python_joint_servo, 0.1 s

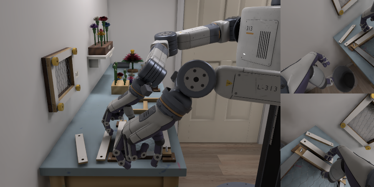R joints 81 3 -96 66 -135 77 -92, 667 42 34, 2 0 -100, 96 -27 2, 41, tips 15 19 124, 24 75 126, 7 75 126, -10 41 65, -22 40 58. L joints 69 53 -68 85 68 -58 16, 665 306 92, 0 0 -100, -96 26 0, 43, tips 15 -18 125, 24 -76 125, 7 -76 125, -10 -40 66, -22 -39 59. Torso joints 638. Base. Camera 781 732 399, -25 -91 -32, -96 26 0
right.servo_j([1.408, 0.046, -1.668, 1.159, -2.352, 1.337, -1.598])
right.gripper.move(0.041)
right.move_thumb(0.015, 0.019, 0.124)
right.move_index(0.024, 0.075, 0.126)
right.move_middle(0.007, 0.075, 0.126)
right.move_ring(-0.010, 0.041, 0.065)
right.move_little(-0.022, 0.040, 0.058)
left.servo_j([1.213, 0.925, -1.187, 1.478, 1.180, -1.014, 0.279])
left.gripper.move(0.043)
left.move_thumb(0.015, -0.018, 0.125)
left.move_index(0.024, -0.076, 0.125)
left.move_middle(0.007, -0.076, 0.125)
left.move_ring(-0.010, -0.040, 0.066)
left.move_little(-0.022, -0.039, 0.059)
torso.move(0.638)
base.move(0.000, 0.000, 0.000)

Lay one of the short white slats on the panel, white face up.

right.servo_j([1.412, 0.047, -1.666, 1.162, -2.349, 1.341, -1.600])
right.gripper.move(0.042)
right.move_thumb(0.015, 0.018, 0.124)
right.move_middle(0.007, 0.076, 0.126)
left.gripper.move(0.039)
left.move_thumb(0.015, -0.020, 0.125)
left.move_index(0.024, -0.075, 0.125)
left.move_middle(0.007, -0.075, 0.125)
left.move_ring(-0.010, -0.040, 0.065)
left.move_little(-0.021, -0.039, 0.059)
